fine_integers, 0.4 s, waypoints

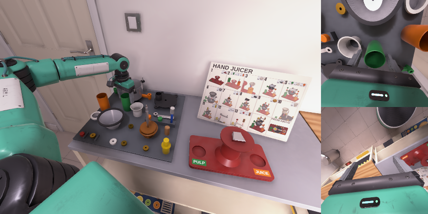R 361 -388 381, 0 0 -100, 0 100 0, 110. L 532 586 84, 1 0 -100, -4 100 0, 74. Base. Head 36 40. Camera 122 51 566, 62 45 -64, 59 -81 0
36060,-38800,38105,18,-31393,-20,11000,53233,58575,8389,-634,31345,56,7400,0,0,0,6303,6978

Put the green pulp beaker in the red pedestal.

36065,-38809,38098,19,-31390,-27,11000,53230,58571,8402,-632,31345,57,4600,0,-4,-1,6287,6985
